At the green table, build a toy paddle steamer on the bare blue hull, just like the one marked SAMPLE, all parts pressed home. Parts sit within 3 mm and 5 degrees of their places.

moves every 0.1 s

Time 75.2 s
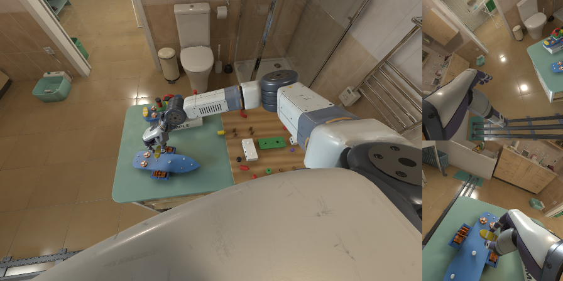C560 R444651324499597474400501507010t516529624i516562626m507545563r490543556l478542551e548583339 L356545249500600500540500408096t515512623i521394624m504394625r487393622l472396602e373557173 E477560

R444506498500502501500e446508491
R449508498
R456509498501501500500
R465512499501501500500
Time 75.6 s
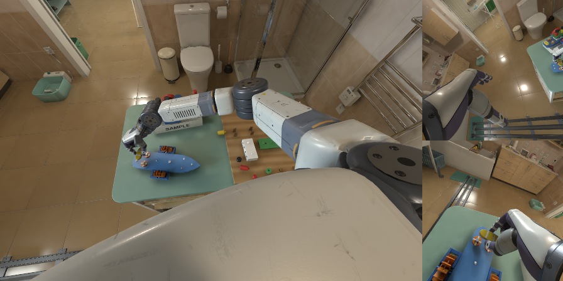C560 R422654323499597474400501509010t516529624i516562626m507545563r490543556l478542551e528586334 L356545249500600500540500408096t515512623i521394624m504394625r487393622l472396602e374557173 E477560

R474515499
R484516500
R492514500
R498510501
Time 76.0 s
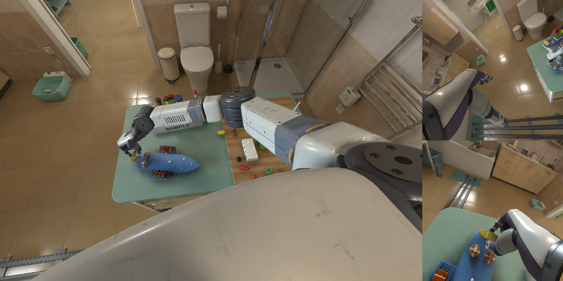C560 R416660323498597474400501510010t516529624i516562626m507545563r490543556l478542551e520590329 L356545249500600500540500408096t515512623i521394624m504394625r487393622l472396602e374557173 E477560

hold
R500502500
hold
R500500500500501500500
hold
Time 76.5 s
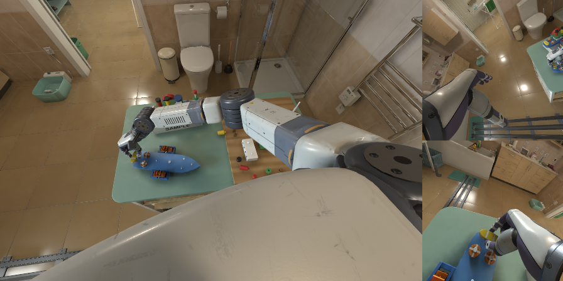C560 R416661323498597474401501510010t516529624i516562626m507545563r490543556l478542551e519590329 L356545249500600500540500408096t515512623i521394624m504394625r487393622l472396602e373557173 E477560

hold
R501502501501500501500
R501504501501499501500
R501505501
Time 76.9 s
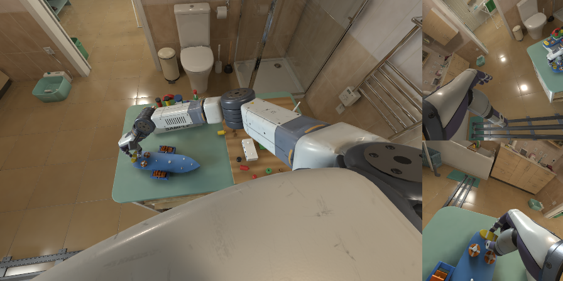C560 R416661323497597475401500510010t516529624i516562626m507545563r490543556l478542551e520591329 L356545249500600500540500408096t515512623i521394624m504394625r487393622l472396602e373557173 E477560

R499505500
R499505500500500501500
R500505500
R501505501
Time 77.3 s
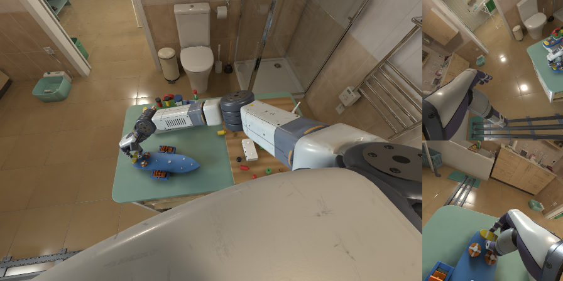C560 R416663323496597475400499510010t516529624i516562626m507545563r490543556l478542551e520592328 L356545249500600500540500408096t515512623i521394624m504394625r487393622l472396602e373557173 E477560

R500505500
R500504500
hold
hold
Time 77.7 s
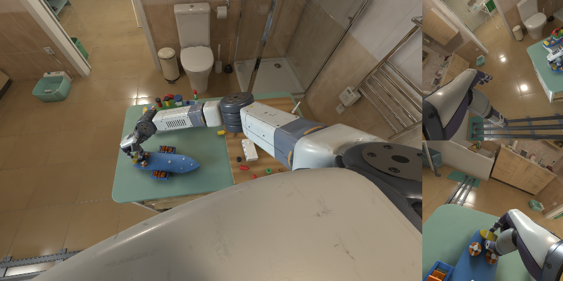C560 R416665323496597475400499510010t516529624i516562626m507545563r490543556l478542551e519593327 L356545249500600500540500408096t515512623i521394624m504394625r487393622l472396602e373557173 E477560

hold
Rt502514496i501487495
Rt501505499i500495499
Rt500499500i500501500
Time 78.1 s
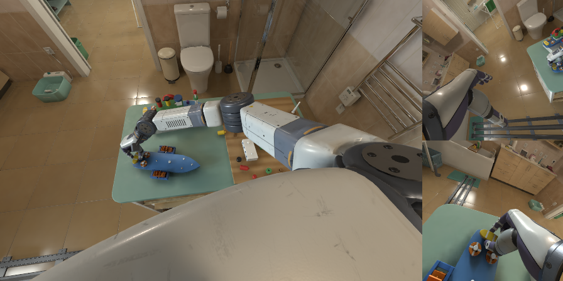C560 R416665323496597475400499510011t517528625i516563626m507545563r490543556l478542551e519593327 L356545249500600500540500408096t515512623i521394624m504394625r487393622l472396602e373557173 E477560

Rt500497500i501503500
Rt500495500i501505500
Rt499492499i500509499m500499505r500500503l501498502
Rt499495500i499507500m500498507r500499504l501497504
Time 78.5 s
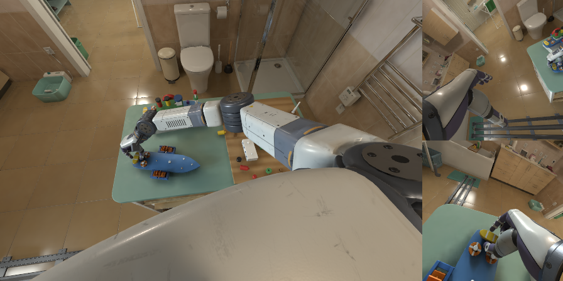C560 R416665323496597475400499510020t516522624i516570626m507544565r490542557l478541552e519593327 L356545249500600500540500408096t515512623i521394624m504394625r487393622l472396602e373557173 E477560

Rt499498500i499504500m499499509r500498507l500498504
R500499500t499501500r500499504l500499503
R500494500m499501504r500500504
R502489500m500500502r500500502l500500502
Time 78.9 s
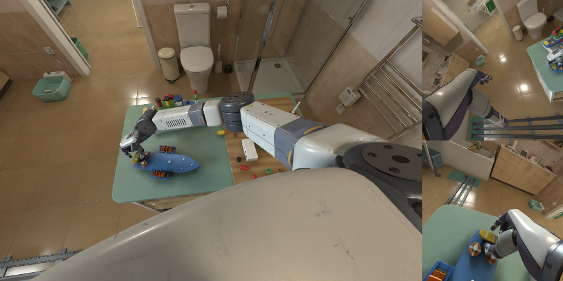C560 R416663323496597475400499510022t515522624i516572626m506543573r490541563l478539556e519592328 L356545249500600500540500408096t515512623i521394624m504394625r487393622l472396602e373557173 E477560

R512486501m500500502r500500502e514489512
R525486502501499499500i500498499r500499503l501500504
R539488503501498500500t500505500i500494499m500501500r500499501l501500502
R550492503501497500500t500503500i499497500m500500501r500499501l501500502
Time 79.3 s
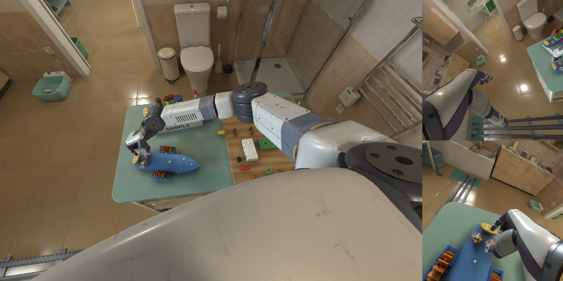C560 R424659324497597476400499509020t515523624i516570625m506543574r490540566l479539559e528589333 L356545249500600500540500408096t515512623i521394624m504394625r487393622l472396602e374557173 E477560

R557495504501496500500t500505499i500495499m500500499
R560497503502496499500t500499500i500501500m500500501e555491511
R560499503502495499500t500499500i500501500e555490507
R561499504502495499500e555489504
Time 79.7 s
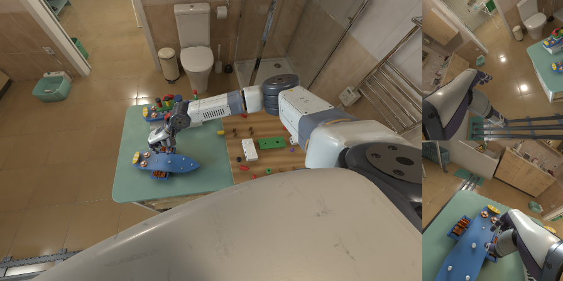C560 R449657326498598480400499503017t515525624i515569625m506543574r490540566l479539559e550586338 L356545249500600500540500408096t515512623i521394624m504394625r487393622l472396602e373557173 E477560

R560500504501495500500e554490499
R560500503501495500500i500499500e553489496
R560500503502494500500e552488493
R560500503502494499500e551487490
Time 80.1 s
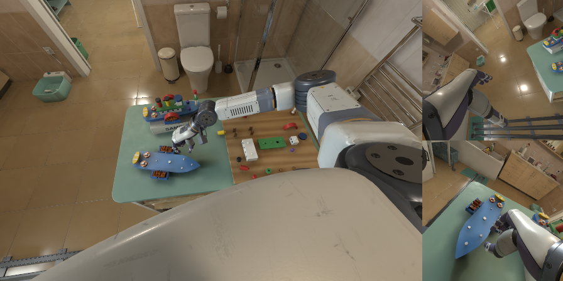C560 R473657328499598483400499496017t515525624i516569625m506543574r490540566l479539559e571581337 L356545249500600500540500408096t515512623i521394624m504394625r487393622l472396602e373557173 E477560

R560500504502494499500e549486487
R560500504502494499500
R561501504503494500500
R560500503503494500500
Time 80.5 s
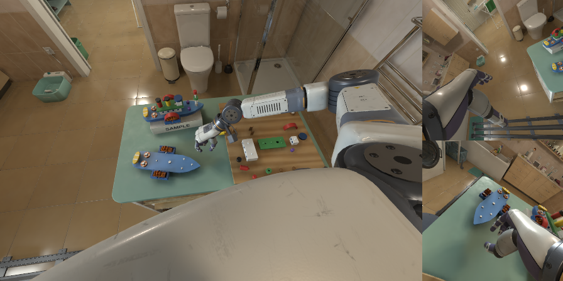C560 R496657330501599487401499488017t515525624i516569625m506543574r490540566l479539559e590576331 L356545249500600500540500408096t515512623i521394624m504394625r487393622l472396602e374557173 E477560

R560500503503494500500
R559500504502494500500
R560500504502494500500
R560500504503494500500
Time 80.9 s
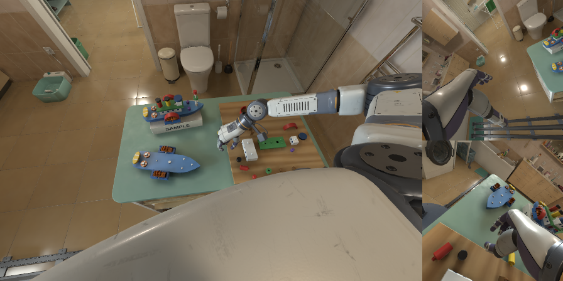C560 R520657331501599490402499480017t515525624i516569625m506543574r490540566l479539559e607571320 L356545249500600500540500408096t515512623i521394624m504394625r487393622l472396602e373557173 E477560

R560501504503494500500
R562501504503494500500
R561500504502494500500
R561500504502494500500
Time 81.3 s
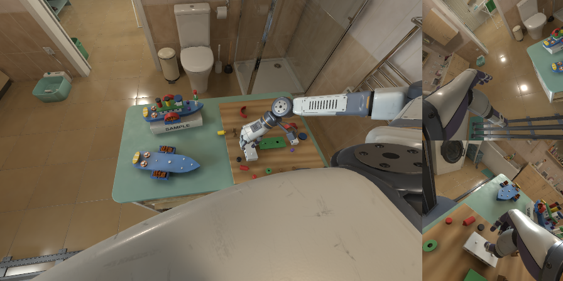C560 R543657333502600494404500473017t515525624i516569625m506543574r490540566l479539559e618563310 L356545249500600500540500408096t515512623i521394624m504394625r487393622l472396602e373557173 E477560

R560500504502494501500
R561501504502495501500
R561501505503495501500
R561502505502495500500
